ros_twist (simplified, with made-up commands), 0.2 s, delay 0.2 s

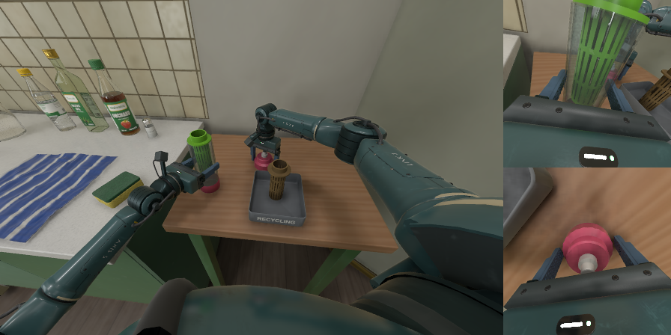R 605 -288 18, 0 -1 -100, 82 57 -1, 95. L 569 -55 110, 61 -78 -12, -79 -61 1, 72. Base. Head -22 41. Camera 108 -31 467, 70 -28 -66, -37 -93 0

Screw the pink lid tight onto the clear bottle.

right_twist: {linear: {x: 0.001, y: 0.001, z: -0.002}, angular: {x: 0.00, y: 0.00, z: 0.00}}
right_gripper: {position: 0.077}
left_twist: {linear: {x: 0.000, y: 0.000, z: 0.000}, angular: {x: 0.00, y: 0.00, z: 0.00}}
left_gripper: {position: 0.066}
cmd_vel: {linear: {x: 0.000, y: 0.000}, angular: {z: 0.00}}
head: {pan: 0.00, tilt: 0.00}
